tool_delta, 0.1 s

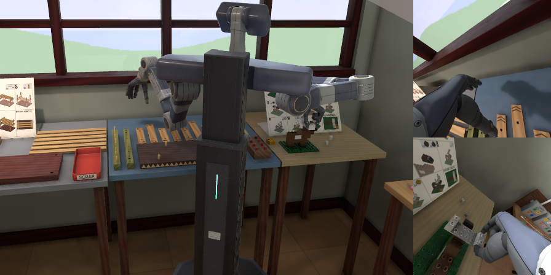R 517 672 1759, -1 100 -2, 98 2 20, 15, tips 15 25 124, 15 66 125, 7 45 63, -10 43 56, -22 42 51. L -323 637 1974, 0 100 0, 68 0 -73, 96, tips 15 12 123, 21 -106 124, 4 -106 125, -13 -107 122, -28 -104 102. Base. Camera 804, 1 39 92, 100 -3 0

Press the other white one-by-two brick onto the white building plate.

R500501501500500500486t500502500i501498500m500499501r500499501l500500500 L500500500500500500500 B500500500
